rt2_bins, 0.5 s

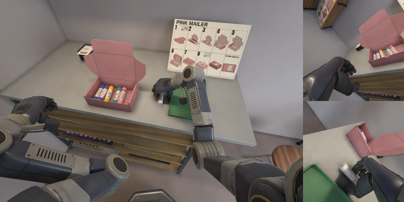R 600 -116 869, 33 -7 -94, 23 97 0, 42, tips 15 19 124, 21 75 126, 4 75 125, -12 76 121, -27 78 109. L 412 309 1022, 37 6 -93, -91 -16 -38, 29, tips 15 -25 124, 21 -69 125, 4 -68 125, -12 -69 122, -27 -71 109. Base. Head -6 50. Camera 110 -7 1416, 64 -6 -77, -10 -100 0

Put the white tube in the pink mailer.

0 128 128 128 128 128 128 173 128 132 128 128 123 128 128 124 128 128 125 128 128 123 128 128 128 128 128 128 128 179 128 128 128 128 128 128 128 128 128 128 128 128 128 128 128 128 128 128 128 128
